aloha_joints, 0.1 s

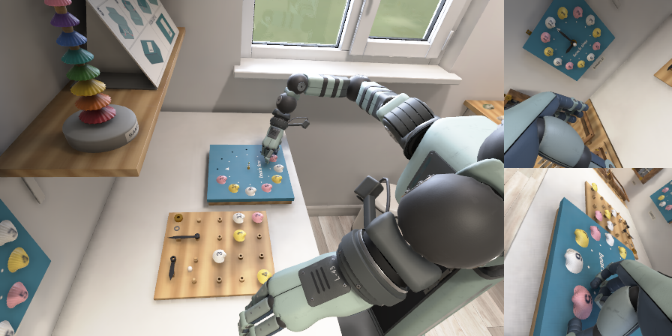R joints 136 104 48 105 69 -17 -132, 358 -420 33, 0 0 -100, 64 77 0, 30, tips 13 10 91, 13 68 92, 5 37 62, -8 34 55. L joints 151 32 56 96 67 -18 -29, 527 193 334, 0 0 -100, -100 0 0, 81, tips 13 10 103, 18 -89 104, 3 -89 105, -11 -90 102. Torso joints 672. Base. Camera 615 303 672, -19 -72 -67, -98 19 7
[2.636, 0.564, 0.975, 1.680, 1.174, -0.310, -0.498, 1.00, 0.013, 0.010, 0.103, 0.018, -0.089, 0.104, 0.003, -0.089, 0.105, -0.011, -0.090, 0.102, 2.378, 1.812, 0.840, 1.836, 1.207, -0.299, -2.310, 0.38, 0.013, 0.010, 0.091, 0.013, 0.068, 0.092, 0.005, 0.037, 0.062, -0.008, 0.034, 0.055, 0.672, 0.000, 0.000, 0.000]

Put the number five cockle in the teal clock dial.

[2.636, 0.564, 0.975, 1.681, 1.174, -0.310, -0.498, 1.00, 0.013, 0.010, 0.103, 0.018, -0.089, 0.104, 0.003, -0.089, 0.105, -0.011, -0.090, 0.102, 2.383, 1.811, 0.858, 1.842, 1.224, -0.302, -2.300, 0.37, 0.013, 0.011, 0.091, 0.013, 0.068, 0.092, 0.005, 0.037, 0.062, -0.008, 0.034, 0.054, 0.672, 0.000, 0.000, 0.000]
